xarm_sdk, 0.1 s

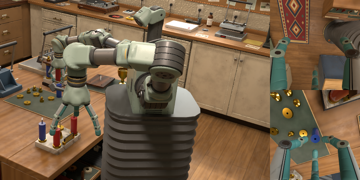R 451 -674 125, 0 1 -100, -100 -2 0, 44, tips 0 -31 147, 26 15 147, -26 15 147. L 327 362 416, 0 0 -100, 0 -100 0, 142, tips 0 82 147, 71 -41 147, -71 -41 147. Base. Camera 314 1382 1019, -15 -90 -41, -99 12 9
right.set_servo_cartesian([450.7, -674.1, 125.4, 180.0, 0.4, -89.0])
right.set_gripper_position(266)
right.move_thumb(0.0, -30.6, 146.6)
right.move_index(26.0, 15.1, 146.8)
right.move_middle(-25.9, 15.3, 146.6)
left.set_servo_cartesian([327.2, 362.4, 415.6, 180.0, 0.1, 0.0])
left.set_gripper_position(850)
left.move_thumb(0.0, 82.0, 146.6)
left.move_index(71.1, -41.0, 146.5)
left.move_middle(-71.1, -41.0, 146.5)
base.move(0.0, 0.0, 0.0)

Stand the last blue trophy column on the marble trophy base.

right.set_servo_cartesian([451.3, -677.6, 124.4, 180.1, 0.0, -89.0])
right.set_gripper_position(268)
right.move_thumb(0.0, -30.3, 147.2)
right.move_index(26.9, 15.2, 146.9)
right.move_middle(-26.1, 15.5, 146.7)
left.set_servo_cartesian([326.5, 362.8, 415.7, 179.9, 0.1, 0.0])
base.move(-0.1, -0.1, 0.0)
